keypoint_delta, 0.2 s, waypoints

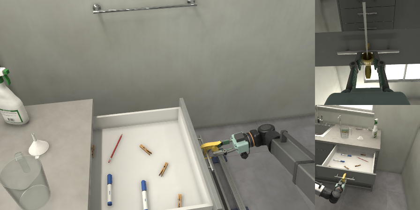R 235 921 794, -96 26 -14, 14 0 -99, 28. Camera 963, -1 64 77, 100 2 0

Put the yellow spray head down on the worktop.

R502457499504500474496500531
